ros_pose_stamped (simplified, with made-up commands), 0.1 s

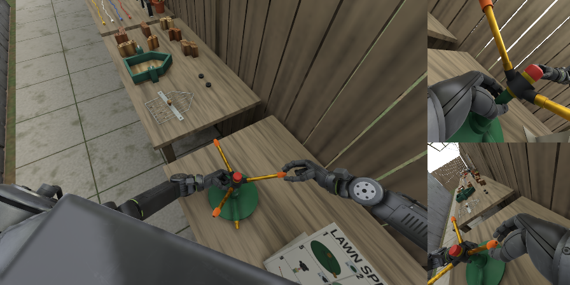R 436 -108 211, -29 82 -49, 94 16 -29, 21, tips 13 22 104, 20 55 106, 5 55 106, -8 33 55, -18 33 50. L 390 38 99, -19 -98 -4, -98 20 -1, 16, tips 13 -25 104, 20 -53 105, 5 -53 106, -9 -36 47, -18 -35 43. Base. Camera 120 23 769, 52 18 -83, 33 -94 0
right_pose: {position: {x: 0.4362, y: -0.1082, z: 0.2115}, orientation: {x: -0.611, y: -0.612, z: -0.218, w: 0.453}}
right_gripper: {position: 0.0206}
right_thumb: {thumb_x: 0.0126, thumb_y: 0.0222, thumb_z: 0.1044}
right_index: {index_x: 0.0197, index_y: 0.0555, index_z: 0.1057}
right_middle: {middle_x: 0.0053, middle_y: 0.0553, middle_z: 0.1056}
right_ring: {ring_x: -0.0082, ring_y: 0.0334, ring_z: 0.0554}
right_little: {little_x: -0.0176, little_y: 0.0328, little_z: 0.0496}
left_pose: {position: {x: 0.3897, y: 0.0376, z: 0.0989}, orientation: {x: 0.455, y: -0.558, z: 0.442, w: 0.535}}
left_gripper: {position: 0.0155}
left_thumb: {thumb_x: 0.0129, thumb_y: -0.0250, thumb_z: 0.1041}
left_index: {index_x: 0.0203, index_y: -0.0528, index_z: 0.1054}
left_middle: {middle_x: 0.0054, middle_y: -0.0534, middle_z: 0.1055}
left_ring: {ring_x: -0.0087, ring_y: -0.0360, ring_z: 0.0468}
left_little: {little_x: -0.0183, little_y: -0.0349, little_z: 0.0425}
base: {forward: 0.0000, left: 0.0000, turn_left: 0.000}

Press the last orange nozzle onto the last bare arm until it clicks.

right_pose: {position: {x: 0.4347, y: -0.1042, z: 0.2088}, orientation: {x: -0.611, y: -0.612, z: -0.218, w: 0.452}}
right_gripper: {position: 0.0123}
right_thumb: {thumb_x: 0.0126, thumb_y: 0.0262, thumb_z: 0.1044}
right_index: {index_x: 0.0197, index_y: 0.0495, index_z: 0.1057}
right_middle: {middle_x: 0.0053, middle_y: 0.0494, middle_z: 0.1056}
right_ring: {ring_x: -0.0083, ring_y: 0.0334, ring_z: 0.0554}
right_little: {little_x: -0.0174, little_y: 0.0327, little_z: 0.0495}
left_pose: {position: {x: 0.3894, y: 0.0378, z: 0.0992}, orientation: {x: 0.455, y: -0.558, z: 0.443, w: 0.535}}
left_gripper: {position: 0.0005}
left_thumb: {thumb_x: 0.0157, thumb_y: -0.0438, thumb_z: 0.0980}
left_index: {index_x: 0.0183, index_y: -0.0409, index_z: 0.1012}
left_middle: {middle_x: 0.0049, middle_y: -0.0453, middle_z: 0.1022}
left_ring: {ring_x: -0.0088, ring_y: -0.0363, ring_z: 0.0464}
left_little: {little_x: -0.0180, little_y: -0.0349, little_z: 0.0425}
